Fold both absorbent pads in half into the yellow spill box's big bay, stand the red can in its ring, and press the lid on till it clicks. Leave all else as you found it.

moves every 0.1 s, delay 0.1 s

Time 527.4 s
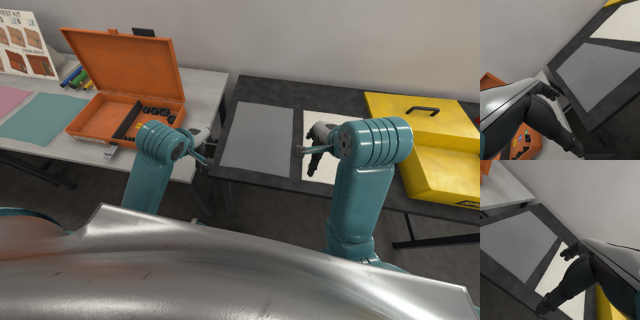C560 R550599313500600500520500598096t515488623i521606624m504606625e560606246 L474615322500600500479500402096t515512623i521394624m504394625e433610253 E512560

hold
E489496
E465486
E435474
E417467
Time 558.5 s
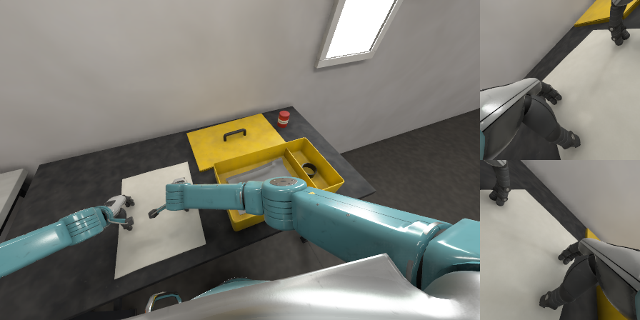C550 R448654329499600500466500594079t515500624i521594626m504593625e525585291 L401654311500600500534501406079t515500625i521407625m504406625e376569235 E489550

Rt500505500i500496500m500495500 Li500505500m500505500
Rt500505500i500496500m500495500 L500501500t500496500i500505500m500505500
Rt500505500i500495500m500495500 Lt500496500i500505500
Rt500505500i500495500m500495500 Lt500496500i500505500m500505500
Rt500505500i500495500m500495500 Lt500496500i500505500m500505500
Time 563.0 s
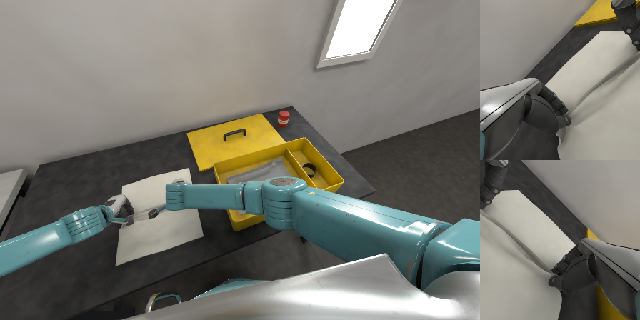C550 R447654329499600500466500594003t516532624i521549625m506550625e525585291 L401654312500600501534501406002t517467624i521449625m507452624e375569235 E489550

Li498522489
Lt502466485m497510495
hold
Lt502465484i497522488
L499504499499500500500m497511494
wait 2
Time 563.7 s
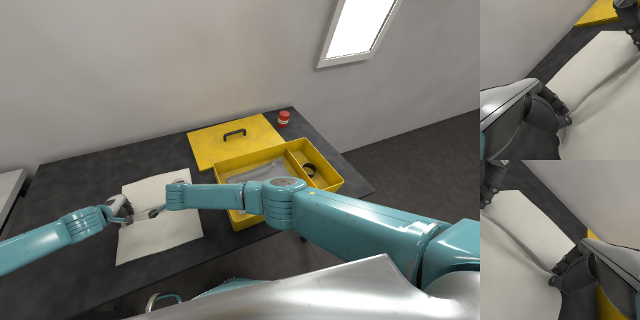C550 R447654329499600500466500594003t516532624i521549625m506550625e525585292 L401654312500600500535500406002t517468624i522450625m507452625e375569235 E489550

Lt502464484i497523488
hold
R500500501 L500502498m499511494
R500498501 L500500498m499512494
R500493501 L499496499t503463483
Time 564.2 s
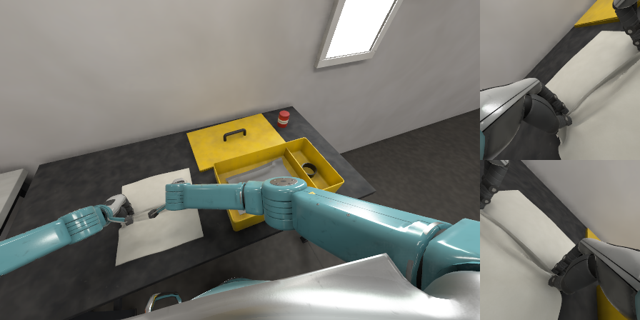C550 R447654329499600500466500594003t516532624i521549625m506550625e525585291 L401654312500600500534500406001t517468624i521450625m506453625e375569235 E489550

R500488501 L499490499i497524487m500512493
R500482500t504536483 L499483499
R500477500 L500477500
R500474500 L500473500
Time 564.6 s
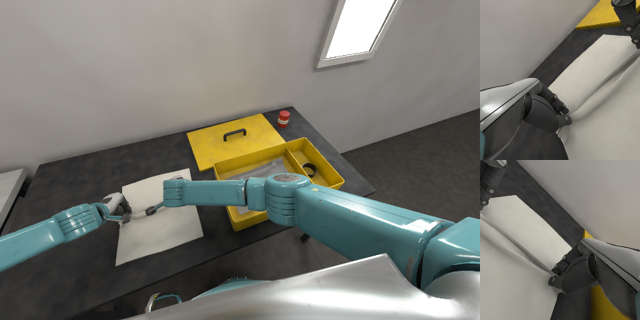C550 R448650329499600500466500594003t516532624i521549625m506550625e527584293 L401650311500600500534500406000t517467624i521450625m504454625e374567234 E489550

R501473500 L499472500i496525487
R500477500e503490510 L499477500
R500483501e501489510 L500484500t502464483
R500492501e500492506 L500492500t502463483
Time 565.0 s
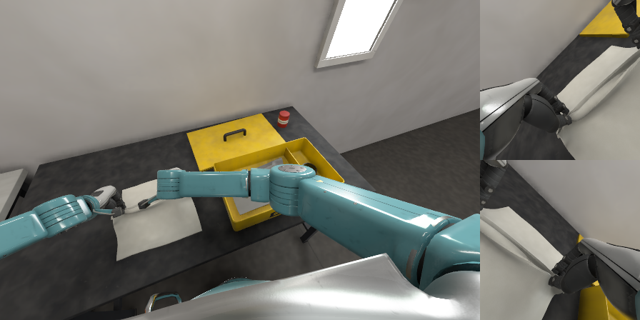C550 R447639329499600500465499594003t516532624i521549625m506550625e529581297 L401639311500600500535500406000t517466624i522451625m504454625e372562232 E489550

R500497500
R500499500 L499499500
hold
L500500500
hold
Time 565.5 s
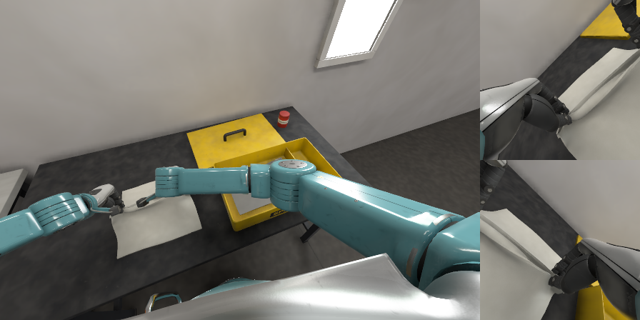C550 R448637329499600500466500594003t516532624i521549625m506550625e529579299 L401637311500600500535500406000t517466625i522451625m504454625e372561231 E489550

R501499500 L500499500
R500494500 L500494500
R500486500 L500486500
R500475500e501484512 L500476500
R501466500e502478516 L500466500
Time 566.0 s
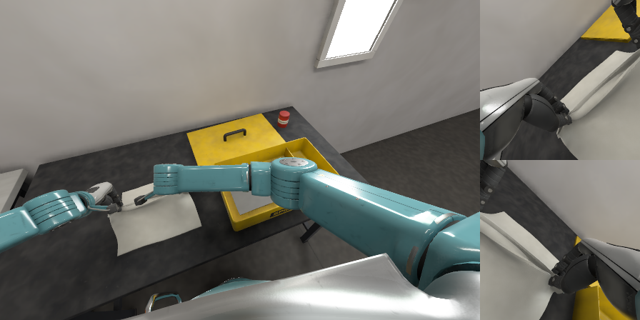C550 R448633329499600500466500594003t516532624i521549625m506550625e530578299 L401633311500600500535500406000t517466625i522451625m504454625e371560231 E489550

R501457500e502475516 L500456500
R503452500e503470517 L503452500
R507450500e506462520 L507451500
R513452500e511463519 L512452500
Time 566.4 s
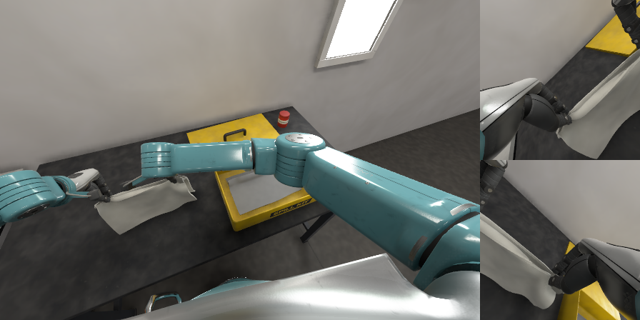C550 R448614329499600500466499594003t516532624i521549625m506550625e531568306 L402614311500600500535500406000t517466625i522451625m504454625e369553229 E489550

R518454501e515464517 L517453501
R523456501e520465516 L522455501
R529461501499499499500e526473514 L529461501500499500500t502463482
R534469501e531483511 L534469501
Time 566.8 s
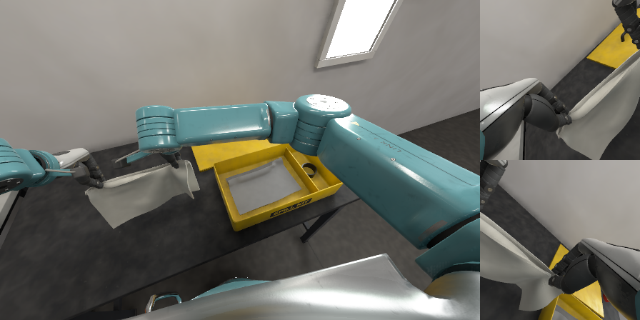C550 R457595329499600501465499594003t516532624i521549625m506550625e537552314 L410594312500600500535500406000t518466625i522451625m504454625e369548232 E489550

R541479502e538491509 L541479501
R548488502e545496507 L548488501
R553495502e550500504 L553495501
R556498501e554501500 L555499501e530507553
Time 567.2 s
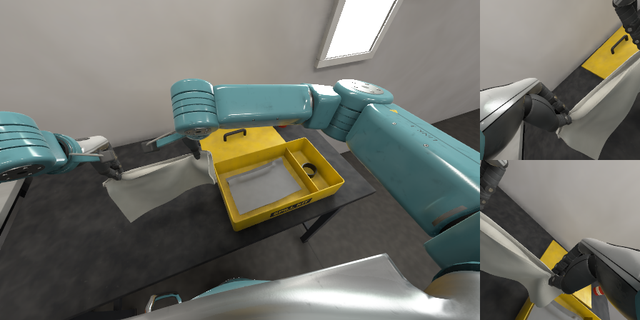C550 R475587329499600500465500594003t516532624i521549625m506550625e553547318 L428587312500600500535500406000t517466625i522451625m504454625e374550247 E489550

R556500501e556501496 L556501501e535504553
R556501501e557500491 L556500501e539493552
R556501502e558500486 L556500501e542481549
R556500502e558501480 L557499501e544473545
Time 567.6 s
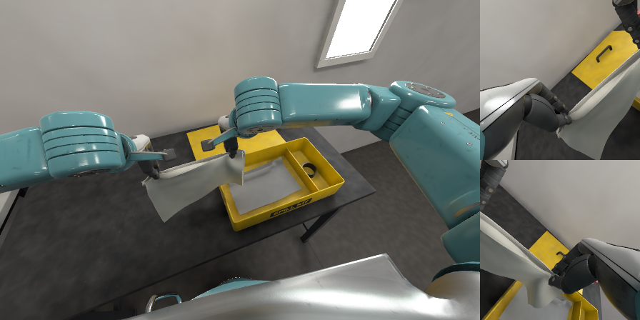C551 R498587330499600500465500594003t516532624i521549625m506550625e577548317 L452586312500600500536500407000t517466625i522451625m504454625e388551270 E489550

R557500501e557503475 L556499501e548469538
R557500501e557500469 L556500501e552467533
R556500501e555495464 L556500500e555466527
R556500502e552491458 L556500500e557469522
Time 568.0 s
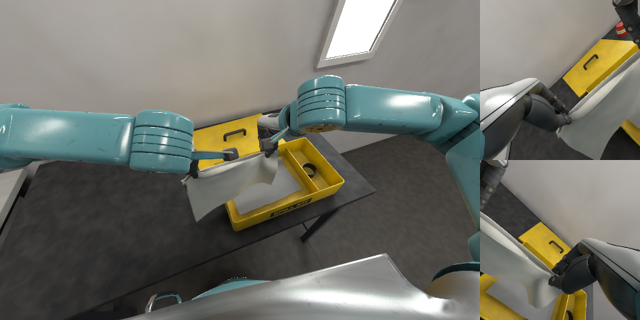C550 R522587330500600500465500594003t516532624i521549625m506550625e601548306 L476587313500600500536501407000t517466625i522451625m504454625e409539287 E489550

R556500501 L556500501e557477515
R555500501 L554500501e555489510
R550500501 L549500500e548498506
R542499501 L542499500e542499502
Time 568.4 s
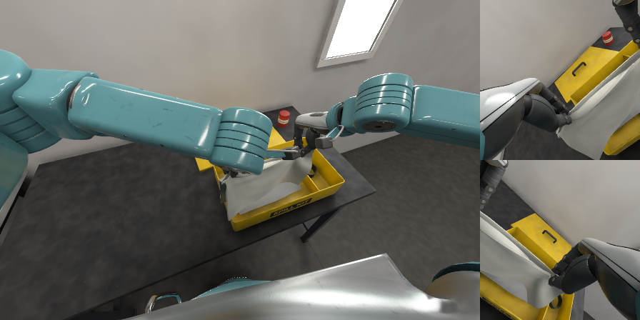C551 R545586331500600500465500594003t516532624i521549625m506550625e622544287 L499586313499600500536501407000t517466625i522451625m504454625e433529294 E489550

R529500501 L529500500e527503501
R518500501 L518500501e515502500
R508501501 L508501501
hold
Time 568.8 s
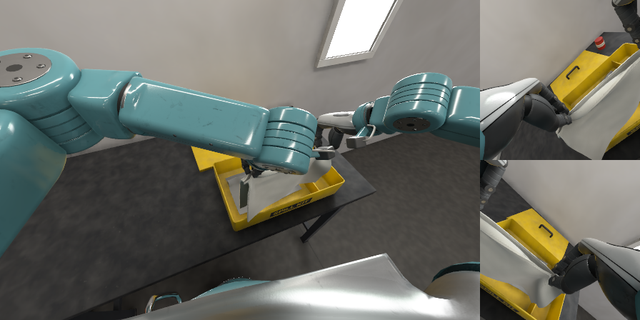C551 R557586331500600500465500594003t516532624i521549625m506550625e630541274 L510586314500600500536500407000t517466625i522451625m504454625e446529294 E489550

R501500500
hold
hold
hold
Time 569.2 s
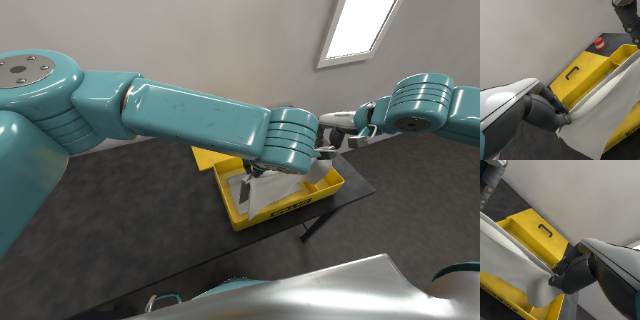C550 R557587331500600500465500594003t516532624i521549625m506550625e630540273 L510587314500600500535500407000t517466625i522451625m504454625e447529294 E489550

hold
hold
hold
hold
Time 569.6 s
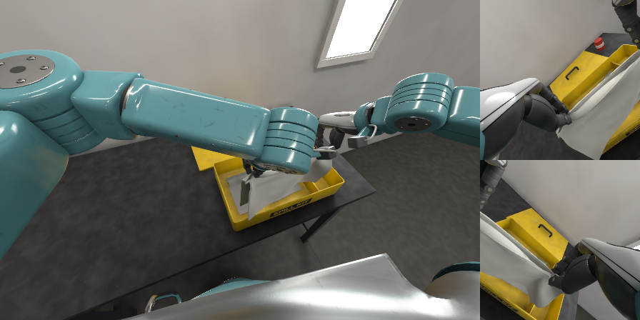C550 R557587331500600500465500594003t516532624i521549625m506550625e630540273 L510587314500600500535500406000t517466625i522451625m504454625e447529294 E489550

hold
hold
hold
hold
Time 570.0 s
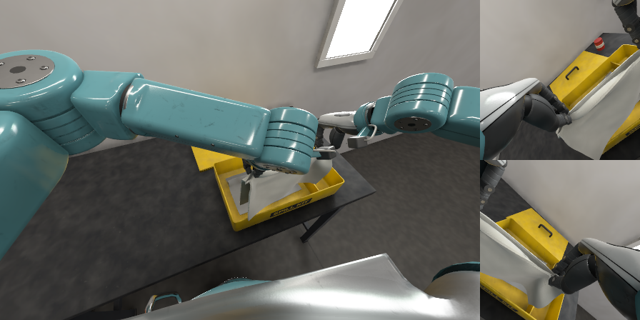C550 R557587331500600500465500594003t516532624i521549625m506550625e630540273 L510587314500600500535500406000t517466625i522451625m504454625e447529294 E489550

hold
hold
hold
hold
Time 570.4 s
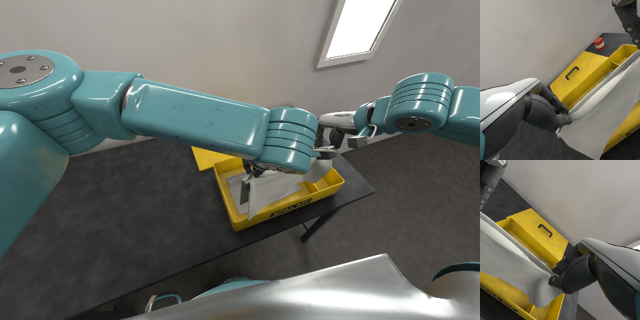C550 R557587331500600500465500594003t516532624i521549625m506550625e630540273 L510587314500600500535500406000t517466625i522451625m504454625e447529294 E489550

hold
hold
hold
hold
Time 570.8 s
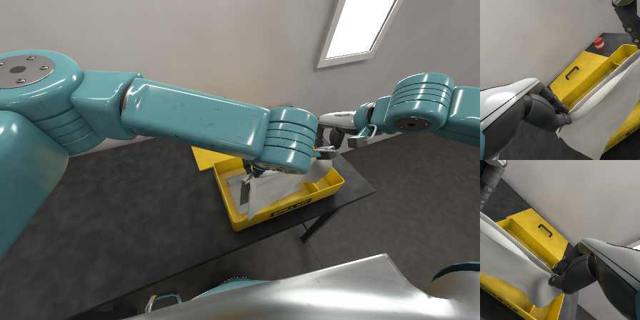C550 R557587331500600500465500594003t516532624i521549625m506550625e630540273 L510587314500600500535500406000t517466625i522451625m504454625e447529294 E489550

hold
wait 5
R498502504 L498502504
R497504509 L496504508
R495507514 L494506514
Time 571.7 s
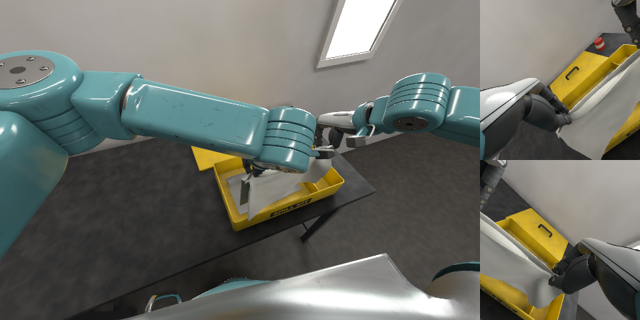C550 R556587332500600500465500594003t516532624i521549625m506550625e630540274 L510587315500600500535500406000t517466625i522451625m504454625e446529295 E489550

R494508517 L493508517e494509501
R494510515 L494510516e493516501
R496512511 L495513512e494519501
R498516506 L497516506e497521501
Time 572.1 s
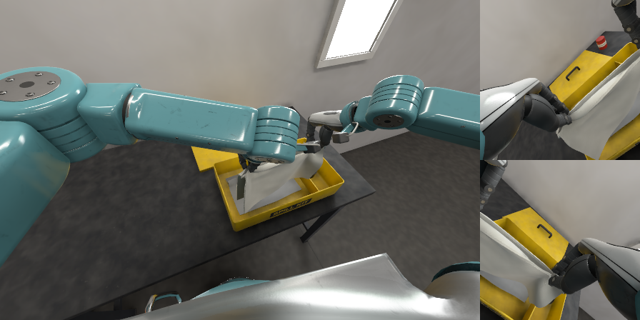C551 R554591339500600499465501594003t516532624i521549625m506550625e627543279 L507591321500600500535500407000t517466625i522451625m504454625e444534295 E489550

R500519501 L499519500e499525500
R502519496 L502519496e501522499
R504519491 L503519491e503520499
R506519484 L506519484e506524498
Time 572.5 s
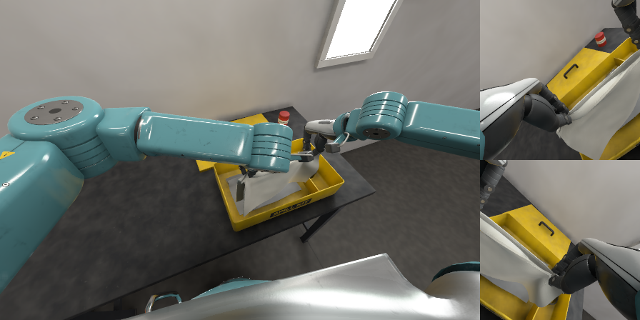C551 R554599338500600499465500594003t516532624i521549625m506550625e627545280 L508599321500600500535500406000t517466625i522451625m504454625e443543295 E489550

R508519479 L508519479e509523497
R508519481501500500500 L507519481e508522496
R504520488502500501500 L504521489501500501500e505525495
R498524505503500501500 L498524505503500502500e500529493
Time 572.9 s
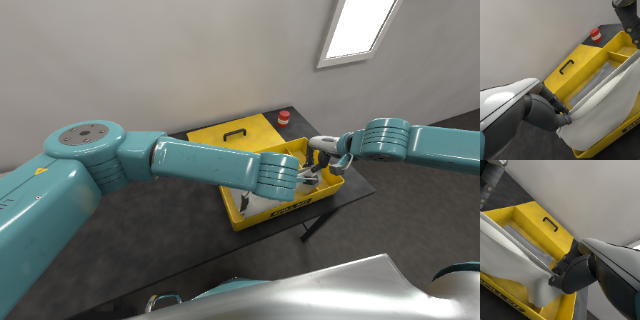C550 R557606332500600500465500594003t516532624i521549625m506550625e629545275 L510605314500600500535500406000t517466625i522451625m504454625e446552294 E489550

R493527520505500502500 L493527519505500502500e495531491
R490529527505500502500 L489529527506500502500e492530490
R489529528506500502500 L488529528506500502500e492529490
R489528528506500502500m499488493 L489529528506500502500e494528488
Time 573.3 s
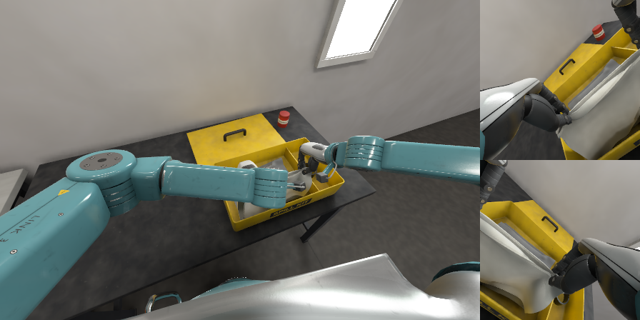C551 R555617338498600506465494593003t516532624i521550625m506550625e627550278 L508617320497600506536507407000t517466625i522451625m504454625e445564290 E489550

R490528528506500502500 L489529529506500502500e496527487
R490528528506500502500 L488529529506501502500e498526486
R489529528506500502500 L488529529507501502500e500525486
R489528529506500503500 L489529529507500502500e503523485
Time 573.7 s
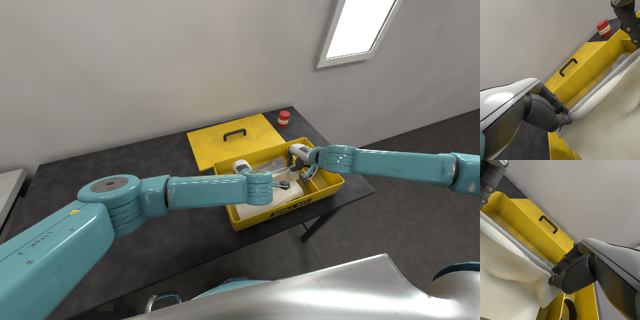C550 R549630351494599515465484592002t517532624i521550625m509550625e620559285 L503630333494599515535516408000t517466625i522451625m504454625e444576285 E489550

R490528529507500503500 L489529529507500502500e506518488
R490528530507500502500 L489528529506500502500e509513491
R490527528506500502500 L489527528506500502500e511511490
R491522523505500502500 L490523523505500501500e512508492
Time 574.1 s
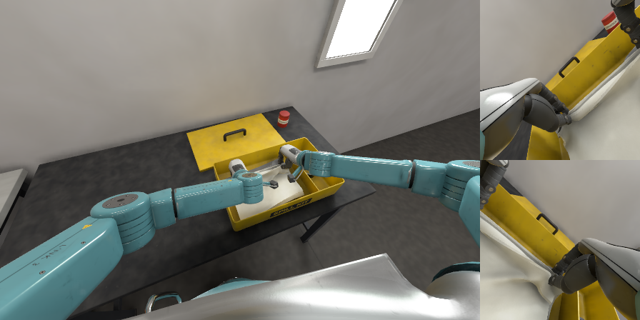C550 R545642363491597523465475591002t517533624i521550626m508550625e612569290 L498642345490597523534525409000t517466625i522451625m504454625e447583280 E489550

R494516517504501502500 L493517517505501501500
R497509509t503535484 L496509510
R500503504501500500500
hold
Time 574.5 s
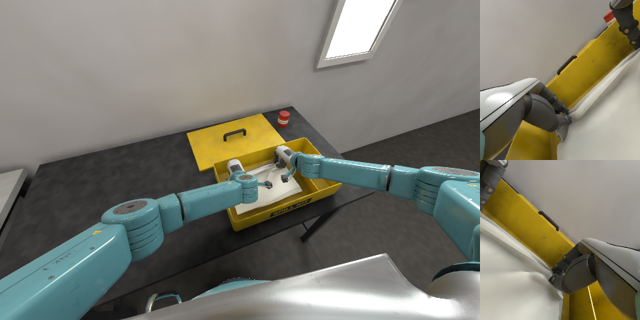C550 R542649369489596527467471590003t517533624i521550626m508551625e605576292 L496648351489596527533529410000t517466625i522451625m504454625e451586278 E489550

hold
R500500501t503534485m497488493 L498500502t502464484
R500499501t501525491i498485493m496494496 Lt501474490i498514493m501503497
Rt500507498i500503499m497508499 L498500502t498494497i499496499m500488499
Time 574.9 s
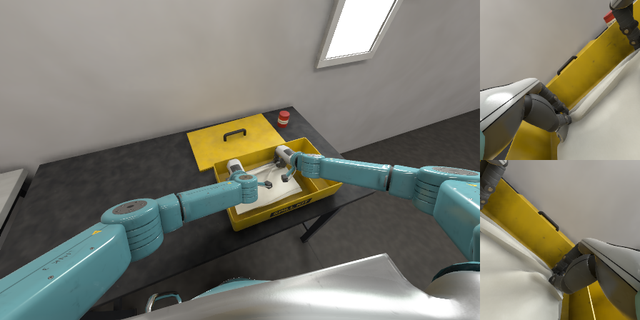C550 R542648369489596527466471590003t516533624i521550626m504551626e605576292 L496648351490596528533529410000t518465625i522451625m504454625e451586278 E489550

R500499501t499493500i500516501m501516500 L498500502t498509500i500484501m500480501
R500496500t499490500i499518499m501514499 L498497501t498512500i503482500m500482500
R500492500t499488501i499517498m501514500 L499493501t498514500i503484498m501484500
R500487499t499493500i499509498m500506500 L501486499t499511500i501492499m500493500
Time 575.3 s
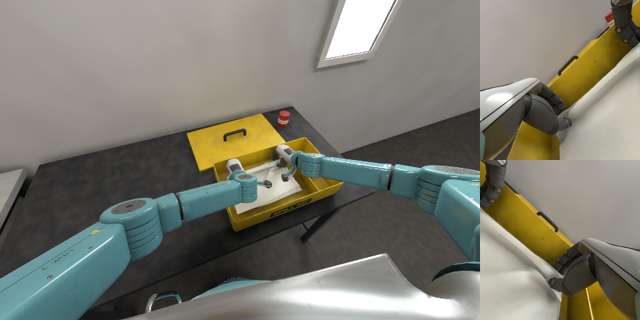C550 R542647369489596527466471589023t515527624i521566626m504565625e605576292 L496647351489596528533530410023t515472624i521434626m504435625e451585278 E489550

R501481497t500498500i500502500 L501480498i500498500
R502474495498500499500t500501500i500498501 L502474496498500499500t501500500i499502500m500501500
R503469493496500498500 L502470493495499498500t501497500i500502500m500501500
R505466490494501498500 L503465489493500498500i500501500e488488509
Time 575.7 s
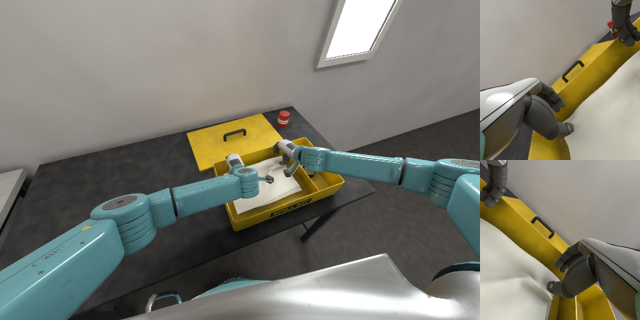C550 R543638368490596526466472590031t515523624i521570625m504570625e608571292 L496638350490596526534528410034t515479624i521430625m504430625e447584279 E489550

R509466488492501497500 L500464486492500498500e485487510
R517470490493504498500 L491468485494501498500e478487509
R526478494495507498500 L480476485495501498500e469490504
R536487499497511499500 L467483485498502499500e459495498
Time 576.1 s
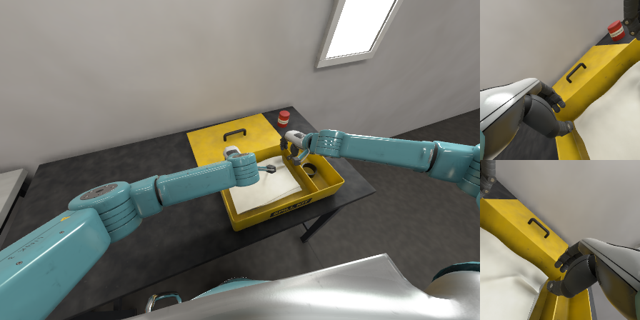C551 R549625363494598517469482593030t515524624i521569625m504570625e615560292 L494624344494598517534518408031t515476624i521430625m504430625e440579283 E489550

R544494503500514499500 L457489485500502501500e452498492
R548498506501516500500 L451492485502502501500e448498487
R548498507502516500500 L450493486502503501500e448495483
R549499506502516500500 L450494486502503501500e449493479
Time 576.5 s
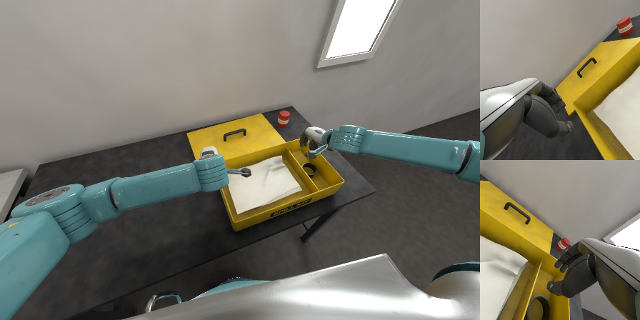C550 R567622365498598518489482598030t515524624i521569625m504570625e621555286 L476619338494598519531520407031t515476624i521430625m504430625e421577280 E489550

R549499506502516499500 L450493486502503501500e451491476
R549498506502516499500 L450493486502502501500e452489473
R548499506502516500500 L450493486502502501500e454487470
R548499506502516500500 L451493486502503501500e456485465
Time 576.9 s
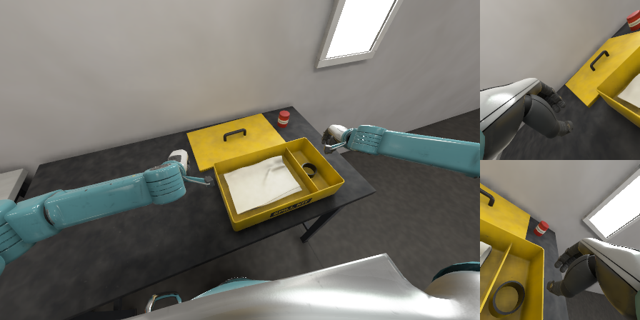C550 R586621367503598520509480598030t515524624i521569625m504570625e625552280 L458616333494597522527523406031t515476624i521430625m504430625e399574270 E489550

R549498507502517499500 L451493486502503501500e459482462
R549498507502517499500 L451493486502503501500e462479459
R548499506502516500500 L451493486502502501500e466478457
R545499505501515500500 L454493487502502501500e472479458
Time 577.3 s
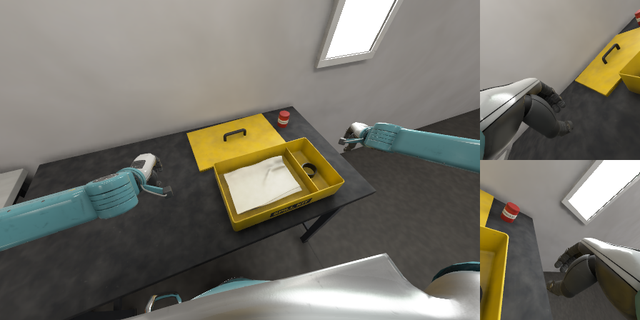C550 R609621370508597521535477591030t515524624i521569625m504570625e627551278 L434613326494596526522527406031t515476624i521430625m504430625e382566254 E489550

R540499505501513499500 L459494488502502500500e477479460
R529499504501510499500 L469495491502502500500
R519499503501506499500 L480497495
R509500502501503500500 L491499498
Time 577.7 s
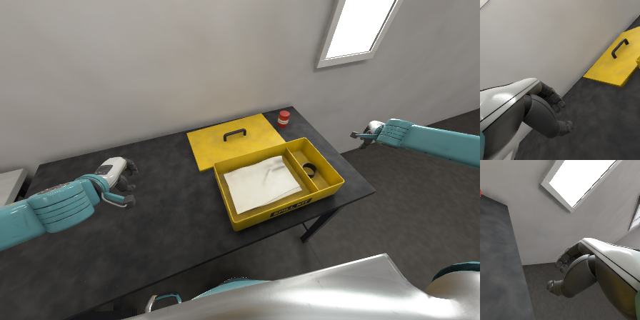C550 R623620372512597521549476584030t515524624i521569625m504570625e627551277 L420611322494596529519529406031t515476624i521430625m504430625e372558238 E489550

hold
R500500500
hold
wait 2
B501499504
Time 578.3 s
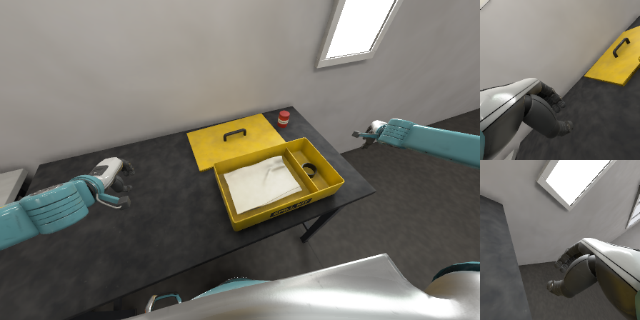C550 R626620372513597522551475582030t515524624i521569625m504570625e627551277 L418610321494596529519529406031t515476624i521430625m504430625e371557236 E489550

B503496515
B507491530
B511486545
B514482557
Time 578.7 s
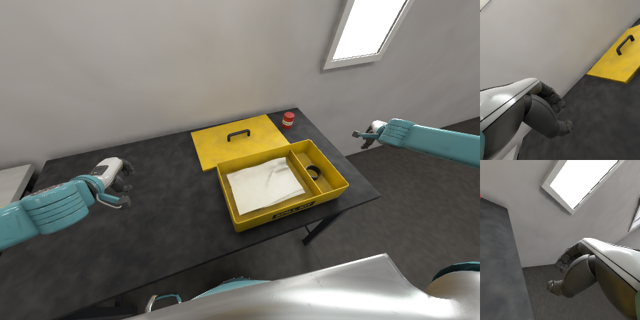C550 R626620373513597522551475582030t515524624i521569625m504570625e627551278 L418610321494596529519530406031t515476624i521430625m504430625e372557236 E489550

B516479565
B517478569
B517479568
B516481564
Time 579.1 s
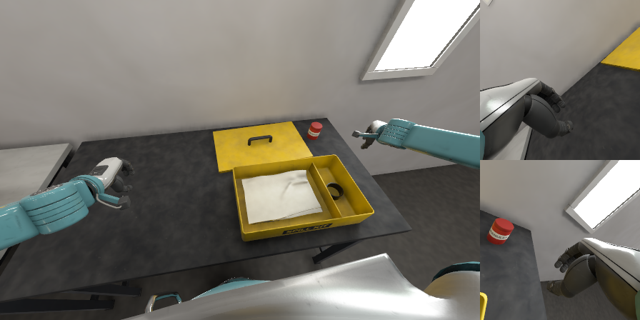C550 R626620372512597522551475582030t515524624i521569625m504570625e627551277 L418610321494596529519530406031t515476624i521430625m504430625e371557236 E489550

B513483556
B510486545
B507490531
B504495515
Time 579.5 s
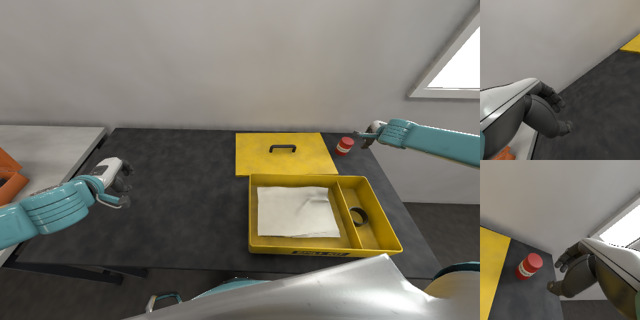C551 R626620372513597521551475582030t515524624i521569625m504570625e627551277 L418610321494596529519529406031t515476624i521430625m504430625e371557236 E489550

hold
hold
hold
hold
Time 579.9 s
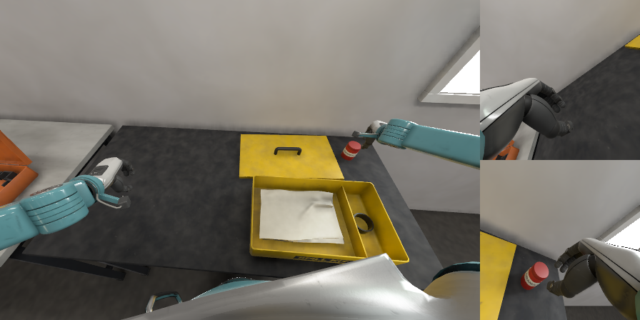C550 R626620372513597521551475582030t515524624i521569625m504570625e627551277 L418610321494596529519529406031t515476624i521430625m504430625e372557236 E489550

hold
R501503505t500496500i500504500m500504500
R503507510t500490500i500510500m500510500
R506513518500499500500t500485500i500515500m500515500
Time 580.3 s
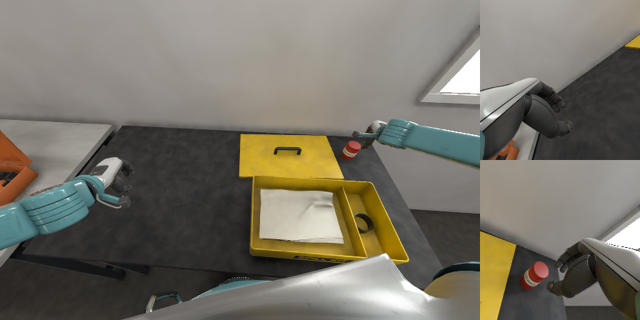C550 R626621373513597522551475582031t515524624i521570625m504570625e627551278 L418610321494596529519529406031t515476624i521430625m504430625e371557236 E489550

R508517523t500482500i500517500m500517500
R508519525t500481500i500518500m500518500
R507518523t500484500i500516500m500516500
R505515516500499499500m500510500
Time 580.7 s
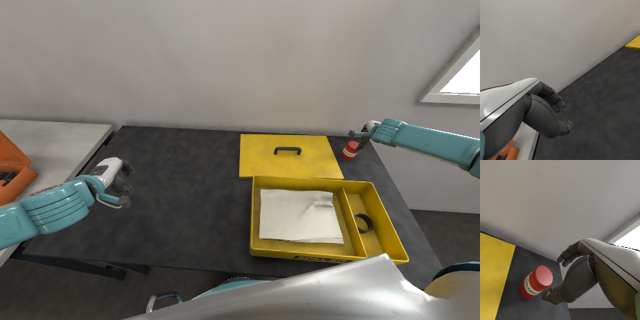C550 R629627382512597521550476583070t515505625i521589626m504589625e621557285 L418610321494596529519529406031t515476624i521430625m504430625e371557236 E489550

R503511509
R501506503
hold
R500500500
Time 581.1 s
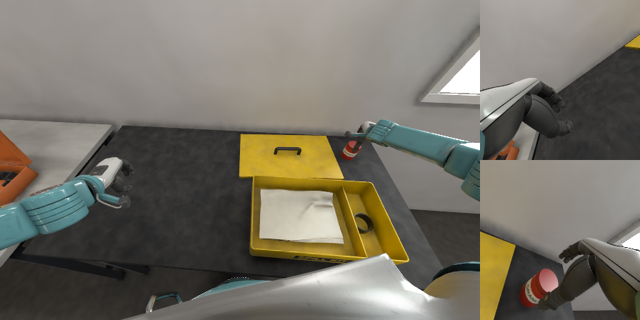C550 R630632386513597521549475583090t515495624i521600626m504599625e616561290 L418610321494596529519529406031t515476624i521430625m504430625e371557236 E489550

hold
R500501500t500502500i500498500m500497500
R499507501t500505500i500496500m500495500
R499513501m500495500
R499519501t500504500i500496500m500495500
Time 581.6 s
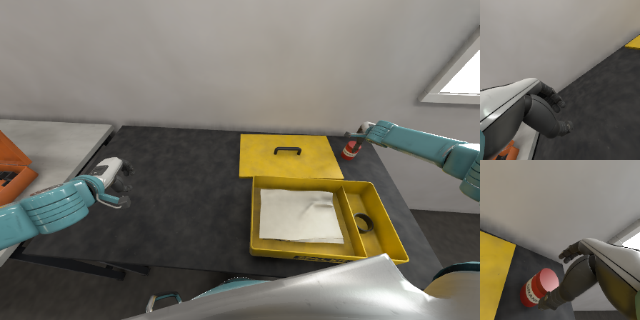C550 R630633387513597521549475583087t515496625i521598626m504598625e616561290 L418610321494596529519529406031t515476624i521430625m504430625e371557236 E489550

R499521501t500504500i500496500m500495500
R500519500t500504500m500495500
R500515499t500504500i500496500m500495500
R500508500t500504500i500496500m500495500
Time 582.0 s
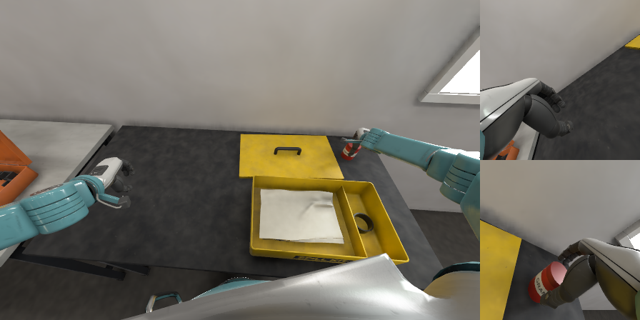C550 R630641387513597521549475583076t515501625i521593626m504591625e612566292 L418610321494596529519529406031t515476624i521430625m504430625e371557236 E489550

Rt500504500m500495500
Rt500504500i500496500m500495500
Rt500504500i500496500m500495500
Rt500504500m500495500
